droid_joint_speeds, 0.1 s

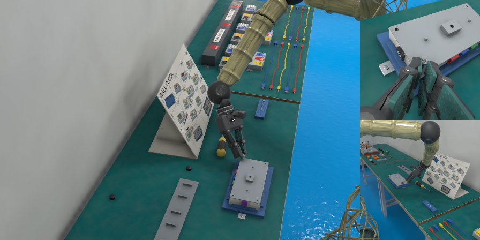R joints 87 42 53 100 -44 -51 73, 576 -115 61, -46 51 -72, 74 67 0, 8. Torso joints 823. Base. Camera 480 1161 1105, 20 -79 -58, -97 -25 0

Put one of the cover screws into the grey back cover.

[-0.01, 0.00, -0.01, 0.00, 0.00, 0.01, -0.01, 1.00, 0.000, 0.000, 0.000, 0.00]
